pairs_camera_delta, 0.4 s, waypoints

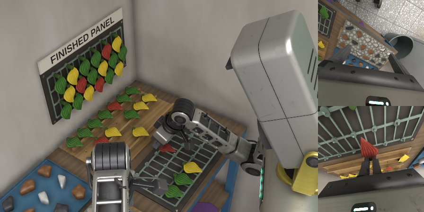R -4 124 1327, -35 52 78, -57 54 -62, 9. L -81 248 834, 1 74 67, -23 65 -72, 110. Base. Camera 1042, -1 -74 -67

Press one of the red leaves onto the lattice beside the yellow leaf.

R: position x=+89 y=+7 z=+1 rotation rx=+0.5 ry=-0.1 rz=-0.7 grip=-2 | L: position x=+0 y=+0 z=+0 rotation rx=+0.0 ry=+0.0 rz=+0.0 | base forward=+0 left=+0 turn_left=+0.0
